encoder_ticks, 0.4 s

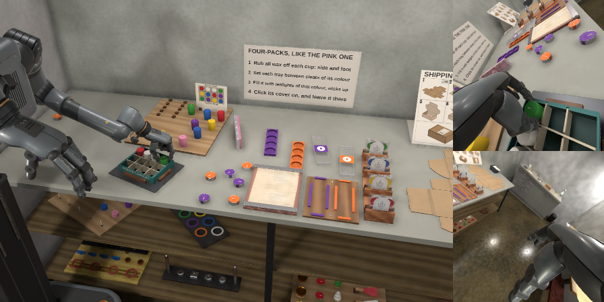R joints 37 126 -17 127 108 -58 37, 494 -341 1377, 0 0 -100, 100 0 0, 96, tips 17 -13 122, 29 106 123, 6 107 125, -18 107 121. L joints -27 33 -10 106 -3 -46 52, 396 416 857, 0 1 -100, -90 -44 0, 17, tips 16 -22 124, 25 -67 125, 6 -45 63, -14 -43 56. Torso joints 829. Base. Camera 935 -901 1883, -17 79 -58, 98 19 -3
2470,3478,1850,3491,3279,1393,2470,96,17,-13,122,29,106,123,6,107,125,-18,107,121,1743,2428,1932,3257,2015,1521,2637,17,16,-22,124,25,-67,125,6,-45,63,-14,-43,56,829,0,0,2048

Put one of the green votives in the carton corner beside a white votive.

2470,3478,1850,3491,3279,1393,2470,96,17,-13,122,29,106,124,6,107,125,-18,107,121,1744,2427,1932,3255,2014,1523,2637,20,16,-21,124,25,-69,125,6,-45,63,-13,-43,56,829,0,0,2048
